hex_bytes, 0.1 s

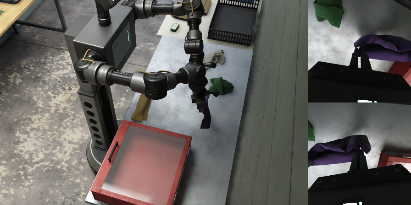R 223 1350 1070, 18 98 2, 2 1 -100, 3. L 231 1350 1244, 18 98 -2, -16 1 -99, 9. Base. Camera 1545, -2 77 64, 100 3 0

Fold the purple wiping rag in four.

7B07E47397E77B18A5FDA8047E77467EE7B1855EEC800800800
